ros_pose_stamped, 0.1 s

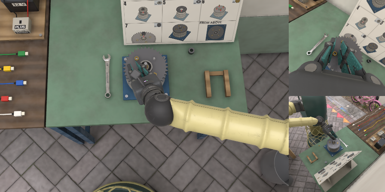R 627 111 152, 58 51 -64, 66 -75 0, 18. Camera 310 -22 1115, 25 8 -97, 31 -95 0
pose: {position: {x: 0.6270, y: 0.1109, z: 0.1518}, orientation: {x: -0.847, y: -0.321, z: -0.396, w: 0.150}}
gripper: {position: 0.0179}

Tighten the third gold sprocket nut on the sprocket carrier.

pose: {position: {x: 0.6259, y: 0.1086, z: 0.1595}, orientation: {x: -0.853, y: -0.337, z: -0.374, w: 0.138}}
